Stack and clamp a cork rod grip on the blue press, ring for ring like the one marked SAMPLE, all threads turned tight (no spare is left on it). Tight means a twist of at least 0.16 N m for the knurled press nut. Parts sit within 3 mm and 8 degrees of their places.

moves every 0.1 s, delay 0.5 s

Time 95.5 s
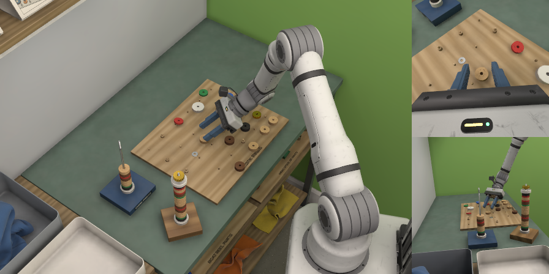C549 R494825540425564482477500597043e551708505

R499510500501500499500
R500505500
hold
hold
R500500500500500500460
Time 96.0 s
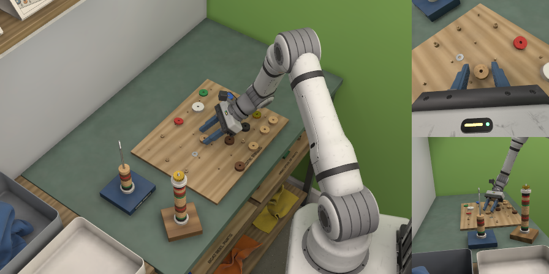C549 R494831540425564482477500597043e550711507

R500500500500500500460
R500500500500500500460
R500499500500500500460
hold
hold
hold
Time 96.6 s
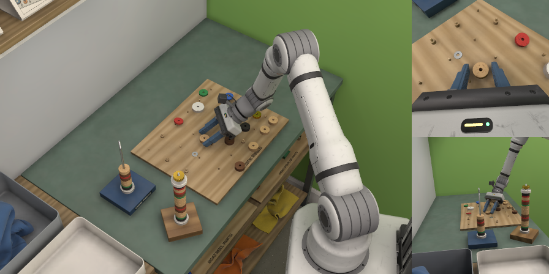C549 R493833540426565483477500597043e549713508

R500496500
R500491500
R499483499
R497476496
R489469490500499500500
R481466481499498500500
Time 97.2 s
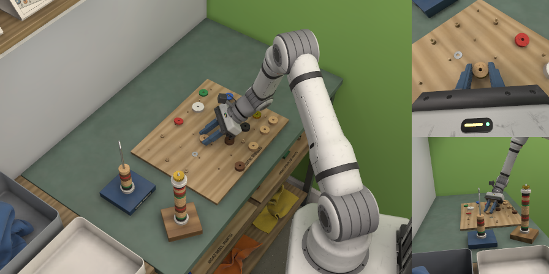C549 R493833540426565482477500597031e549713508

R474464475499497500500
R471464471500496501500
R469463469500496501500
R469463469500496500500
R469463469500497500500
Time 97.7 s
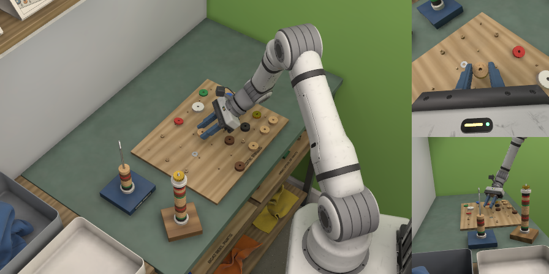C549 R491822538426565482476500597031e549705503

R469464469500497500500
R469464469499497501500
R469463470499496501500
R469463470500496500500
R469463469500496500500
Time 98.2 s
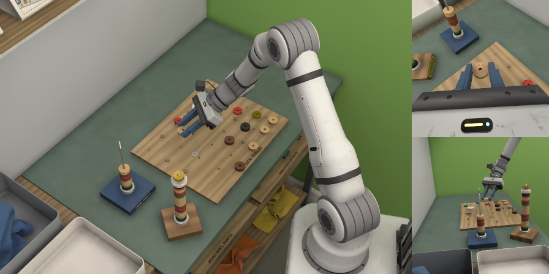C549 R476803523427565478470500596031e543691489

R468463469500496500500
R468465469499497501500
R466471471500497501500
R466481474
R468491480500499500500
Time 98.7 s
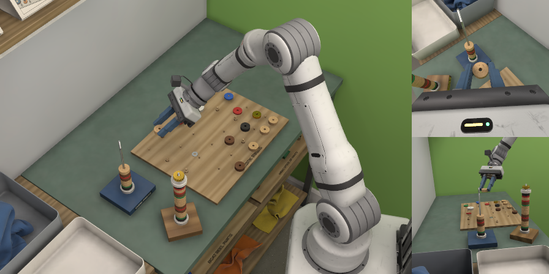C549 R462787510428565474466500594031e539680474

R473499485
R481502490
R488502494
R495501498
hold
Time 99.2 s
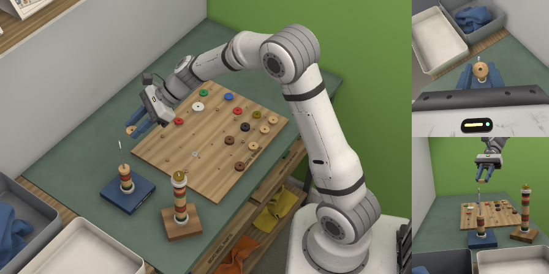C549 R443772494430565470461500592031e537675462

R500500500
hold
hold
R500501500
R501503500
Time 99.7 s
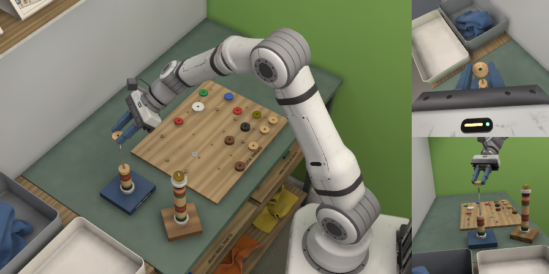C549 R436772491430565470461500592031e532676460

R501504500
R500505500
R500505500
R500505500
R500505500
R500505500
R500505500
R500505500
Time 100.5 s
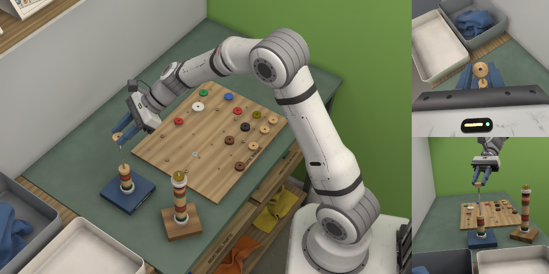C549 R436774491430564470461500592031e531677461

R501504500
hold
hold
hold
R500504500
